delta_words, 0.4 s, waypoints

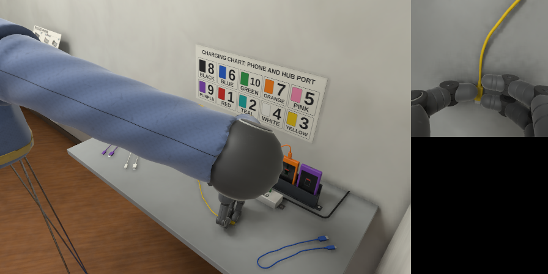R 87 805 715, 0 100 -10, 49 8 87, 4, tips 0 -14 157, 15 12 160, -15 13 161. Base. Camera 1661, 0 54 84, 100 -1 0

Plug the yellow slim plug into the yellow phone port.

R left 1 down 2 tipaway 0 close 4t500504501i500496500m500500499 B500500500
